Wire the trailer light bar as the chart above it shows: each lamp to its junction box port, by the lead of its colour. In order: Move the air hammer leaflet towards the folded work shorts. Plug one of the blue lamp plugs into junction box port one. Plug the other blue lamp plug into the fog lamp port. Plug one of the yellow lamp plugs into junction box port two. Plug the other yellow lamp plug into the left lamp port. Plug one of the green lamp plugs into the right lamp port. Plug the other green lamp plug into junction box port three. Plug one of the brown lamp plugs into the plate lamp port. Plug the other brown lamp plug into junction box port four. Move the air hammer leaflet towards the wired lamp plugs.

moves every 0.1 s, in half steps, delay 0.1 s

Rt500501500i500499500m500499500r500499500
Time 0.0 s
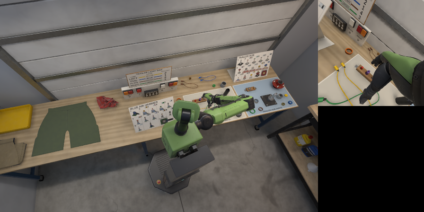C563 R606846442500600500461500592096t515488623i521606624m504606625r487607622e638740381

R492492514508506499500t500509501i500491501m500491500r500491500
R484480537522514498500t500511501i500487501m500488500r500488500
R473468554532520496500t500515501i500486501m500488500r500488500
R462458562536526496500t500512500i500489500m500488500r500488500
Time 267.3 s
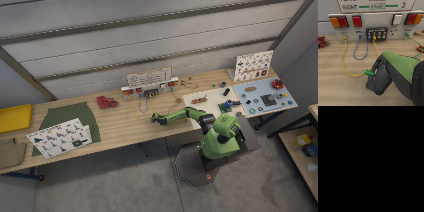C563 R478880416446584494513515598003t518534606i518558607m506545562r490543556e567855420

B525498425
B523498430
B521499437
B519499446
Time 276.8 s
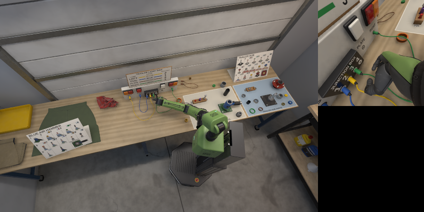C563 R486879469439571535577544546017t517525606i517569608m506544575r490540566e564855426

R464474447499464497500
R455476434498458495500
R449478423496452494500
R443480416496448494500
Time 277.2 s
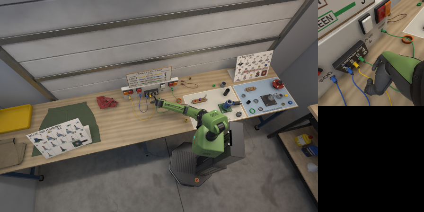C563 R479874458434572519564542564017t517525606i517569608m506544575r490540566e561856423

R442480413498448495500
R443482411497448497500
R441484411499446497500
R441486411501446498500
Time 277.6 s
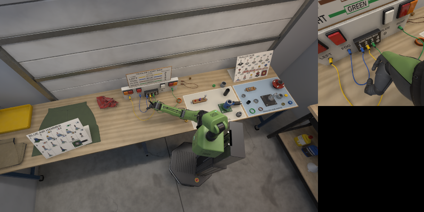C563 R469870442434575496542541581017t517525606i517569608m506544575r490540566e553859414

R443486411501448498500
R448486414501452498500
R454486421503456499500
R460490432504460500500
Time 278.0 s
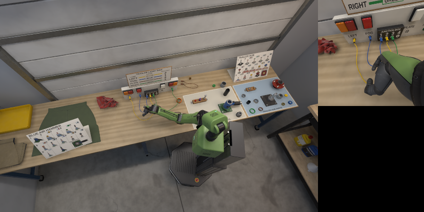C563 R457867422442577472510540591017t517525606i517569608m506544575r490540566e544860403

R468492444504468502500
R482496466502482501500
R493498486
hold
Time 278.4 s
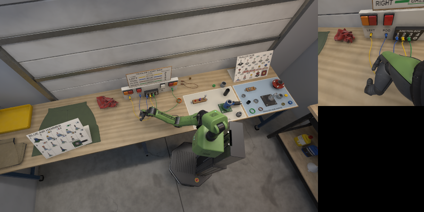C563 R449865409451578460485538591017t517525606i517569608m506544575r490540566e539859396

hold
R501500498500500500500
B496500501
B488500504
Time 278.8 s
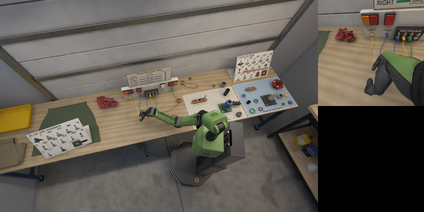C563 R449865408452578459485538591017t517525606i517569608m506544575r490540566e539859396

B478500507
B468500510
B460499513
B452499516
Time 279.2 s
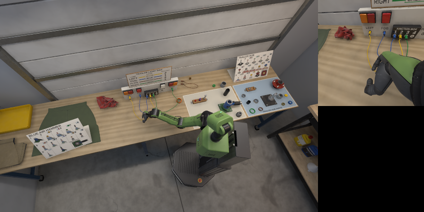C563 R458866404453578458483538591017t517525606i517569608m506544575r490540566e546859394

B446499516
B440499516
B435499519
B432499520
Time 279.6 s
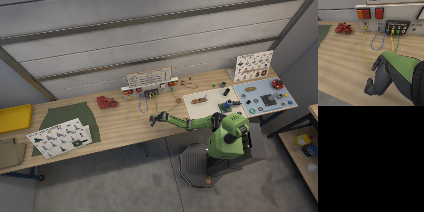C563 R478865394455578456479538590017t517525606i517569608m506544575r490540566e565859388

B429499521
B428498522
B428498522
B429499520
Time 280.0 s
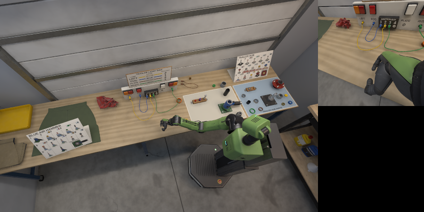C563 R504865382458578453473538588017t517525606i517569608m506544575r490540566e591859383

B431499518
B435499519
B440499518
B446499516
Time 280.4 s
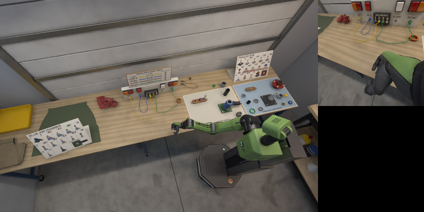C563 R527865375460578451468538587017t517525606i517569608m506544575r490540566e617859379

B453499514
B461499511
B469500508
B478500505
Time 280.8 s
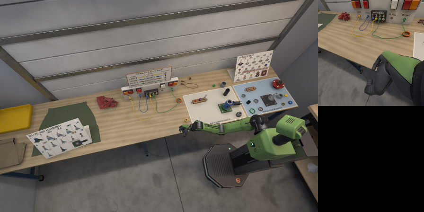C563 R547865369462578449464538585017t517525606i517569608m506544575r490540566e635859377

R497502500 B487500503
B497500500
B505500492
B513500481
